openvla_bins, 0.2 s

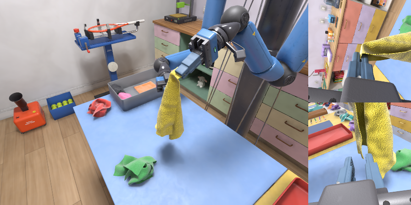R 75 -10 671, 18 76 -63, -98 13 -12, 22. L 77 -85 470, -70 70 -10, 35 47 81, 2. Base. Camera 607, -3 -79 -62

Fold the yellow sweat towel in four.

129 133 124 128 128 128 60 128 128 128 128 128 128 0 128 128 128
